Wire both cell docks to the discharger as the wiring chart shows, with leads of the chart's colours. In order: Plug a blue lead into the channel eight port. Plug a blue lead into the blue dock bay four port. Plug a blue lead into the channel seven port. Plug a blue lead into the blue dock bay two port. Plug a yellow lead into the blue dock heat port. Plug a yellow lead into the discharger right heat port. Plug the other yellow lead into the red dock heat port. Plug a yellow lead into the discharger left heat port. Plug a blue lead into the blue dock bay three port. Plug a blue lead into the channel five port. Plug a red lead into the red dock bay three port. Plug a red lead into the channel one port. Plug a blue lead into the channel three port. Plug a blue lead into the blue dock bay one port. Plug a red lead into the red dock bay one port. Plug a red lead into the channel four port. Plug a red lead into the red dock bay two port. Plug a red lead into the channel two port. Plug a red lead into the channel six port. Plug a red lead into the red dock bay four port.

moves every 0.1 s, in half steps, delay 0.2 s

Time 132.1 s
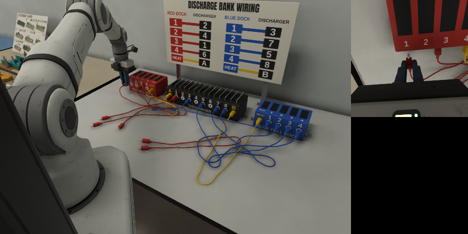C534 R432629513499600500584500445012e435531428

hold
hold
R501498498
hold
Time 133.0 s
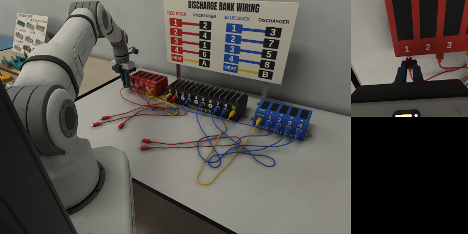C534 R433630514500600500584500445012e435535429

R511500513
R512498514
R513498517
R513498517503500499500
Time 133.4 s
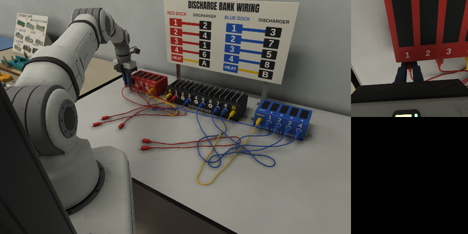C534 R434630516500600499584500445012e436539429

hold
R506498506
R502500501
R499500497
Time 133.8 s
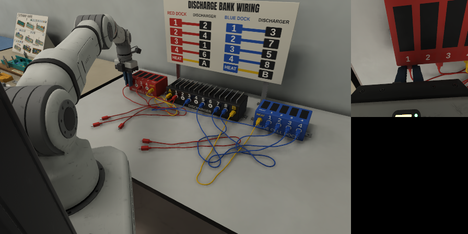C534 R435630517499600498584500446012e436542430

hold
hold
R499498497
hold
